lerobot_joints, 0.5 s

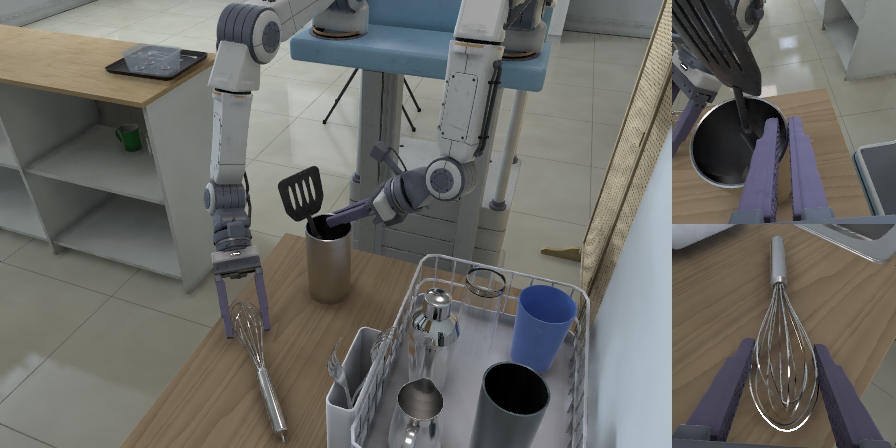R joints 6 87 75 125 43 18, 892 -115 856, 66 49 -57, 60 -80 0, 52. L joints -2 65 98 76 57 20, 693 -30 974, -7 -81 -58, -100 9 1, 8. Torso joints 876. Camera 1431 265 1544, -75 -30 -59, -37 93 -1
{"right_j1.pos": 6.2, "right_j2.pos": 86.7, "right_j3.pos": 75.3, "right_j4.pos": 125.4, "right_j5.pos": 43.5, "right_j6.pos": 18.1, "right_grip.pos": 65, "left_j1.pos": -2.2, "left_j2.pos": 65.0, "left_j3.pos": 98.3, "left_j4.pos": 75.9, "left_j5.pos": 57.4, "left_j6.pos": 20.3, "left_grip.pos": 10, "t1.pos": 876.3}

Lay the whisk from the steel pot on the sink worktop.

{"right_j1.pos": 6.2, "right_j2.pos": 86.7, "right_j3.pos": 75.3, "right_j4.pos": 125.3, "right_j5.pos": 43.4, "right_j6.pos": 18.2, "right_grip.pos": 90, "left_j1.pos": -2.2, "left_j2.pos": 65.0, "left_j3.pos": 98.2, "left_j4.pos": 75.9, "left_j5.pos": 57.4, "left_j6.pos": 20.4, "left_grip.pos": 29, "t1.pos": 876.3}
